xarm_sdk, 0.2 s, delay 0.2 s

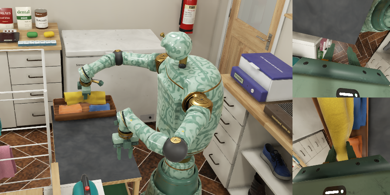R 501 -355 126, -1 -42 -91, 2 91 -42, 29. L 394 216 123, -1 -1 -100, -100 -1 1, 40. Base. Camera 712 1371 1132, -28 -82 -50, -96 28 8
right.set_servo_cartesian([500.8, -354.8, 126.0, -155.4, -0.1, 178.4])
right.set_gripper_position(222)
left.set_servo_cartesian([393.6, 216.0, 122.7, 179.3, -0.4, -89.6])
left.set_gripper_position(309)
base.move(0.0, 0.0, 0.0)

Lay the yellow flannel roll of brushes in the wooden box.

right.set_servo_cartesian([500.8, -373.4, 113.0, -152.5, -0.1, 180.7])
right.set_gripper_position(150)
left.set_servo_cartesian([393.7, 216.2, 122.7, 179.3, -0.3, -89.6])
base.move(-0.1, 0.0, 0.0)
